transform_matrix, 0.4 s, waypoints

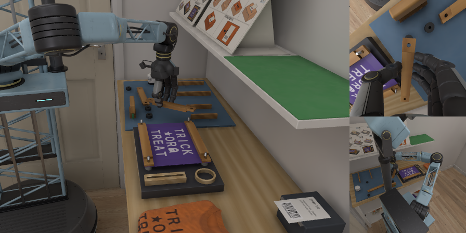R 217 600 107, 0 1 -100, -73 69 1, 24, tips 0 -26 176, 30 23 178, 0 22 178, -30 22 178. Base. Camera 1330 224 621, -83 32 -45, 34 94 4
matrix: -0.686 -0.727 -0.004 0.217 -0.727 0.686 0.005 0.600 -0.001 0.006 -1.000 0.107; gripper: 0.024; thumb: 0.000 -0.026 0.176; index: 0.030 0.023 0.178; middle: 0.000 0.022 0.178; ring: -0.030 0.022 0.178
base: 0.000 0.000 0.000

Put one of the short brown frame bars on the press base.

matrix: -0.256 -0.967 -0.001 0.298 -0.967 0.256 -0.007 0.551 0.007 -0.001 -1.000 0.129; gripper: 0.010; thumb: 0.000 -0.009 0.170; index: 0.030 0.016 0.176; middle: 0.000 0.011 0.175; ring: -0.030 0.013 0.175
